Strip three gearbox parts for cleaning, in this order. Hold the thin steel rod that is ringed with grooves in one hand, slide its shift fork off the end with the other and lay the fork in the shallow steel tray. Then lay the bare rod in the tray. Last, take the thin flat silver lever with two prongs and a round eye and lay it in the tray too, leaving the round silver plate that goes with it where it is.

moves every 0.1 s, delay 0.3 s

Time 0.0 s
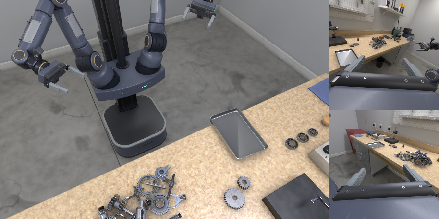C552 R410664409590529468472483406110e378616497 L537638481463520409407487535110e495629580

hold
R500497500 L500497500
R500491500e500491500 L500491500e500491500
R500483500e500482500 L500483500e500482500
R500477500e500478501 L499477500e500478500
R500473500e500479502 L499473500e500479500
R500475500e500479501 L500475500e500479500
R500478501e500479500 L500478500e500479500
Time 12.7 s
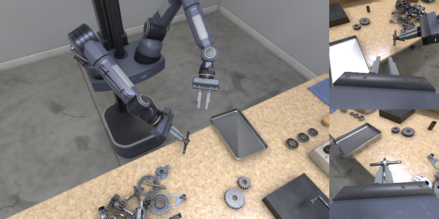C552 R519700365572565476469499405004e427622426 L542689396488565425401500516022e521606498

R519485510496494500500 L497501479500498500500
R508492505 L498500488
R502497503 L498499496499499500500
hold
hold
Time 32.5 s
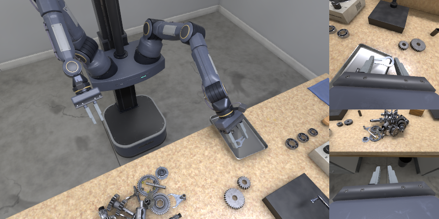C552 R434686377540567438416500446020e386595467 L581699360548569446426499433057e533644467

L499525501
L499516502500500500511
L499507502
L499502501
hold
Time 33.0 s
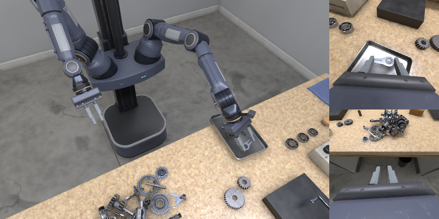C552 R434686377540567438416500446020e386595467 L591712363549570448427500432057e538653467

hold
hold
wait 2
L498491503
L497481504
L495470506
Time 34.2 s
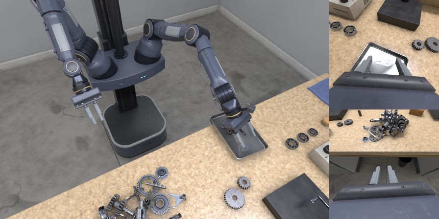C552 R434686377540567438416500446020e386595467 L589704366548570448427500432068e538646470

L486479527500500500500
L490486519
L494493510
hold
hold
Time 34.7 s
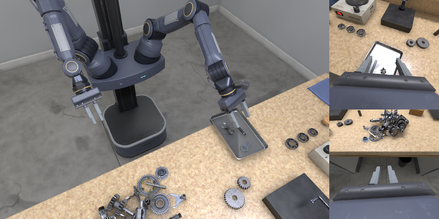C552 R434686377540567438416500446020e386595467 L581687379549570447427500432068e536625484

hold
hold
hold
hold
L499499501
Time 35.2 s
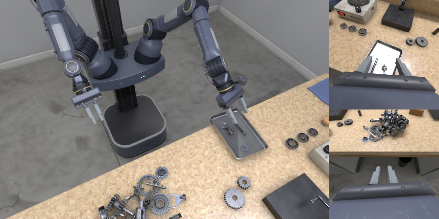C552 R434686377540567438416500446020e386595467 L580686381548570447427500432068e535622486

hold
hold
hold
hold
hold
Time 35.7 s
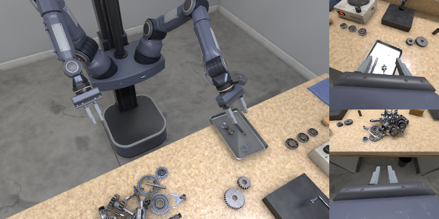C552 R434686377540567438416500446020e386595467 L580686381548570447427500432068e535622486

done
